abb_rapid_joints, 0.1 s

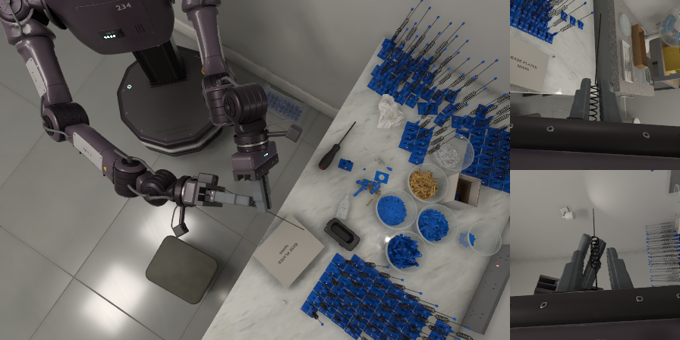R joints 69 -4 -45 56 -21 12 -33, 693 225 1067, 39 88 25, -3 28 -96, 28. L joints 61 -1 1 91 27 -91 28, 711 256 1080, 87 -3 -48, 39 -55 74, 10. Torso joints 510. Camera 791 215 1786, -22 6 -97, 23 97 1
T_ROB_R: MoveAbsJ [69.4,-3.7,-44.8,56.0,-21.0,12.3,-33.0], vmax, fine, tool0;
T_ROB_R: g_MoveTo 28.2;
T_ROB_L: MoveAbsJ [61.1,-0.8,0.9,91.4,27.5,-91.3,28.4], vmax, fine, tool0;
T_ROB_L: g_MoveTo 10.2;
Set_torso [510.3];

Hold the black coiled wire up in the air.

T_ROB_R: MoveAbsJ [69.7,-4.0,-44.8,55.6,-20.9,12.3,-33.0], vmax, fine, tool0;
T_ROB_L: g_MoveTo 0.0;
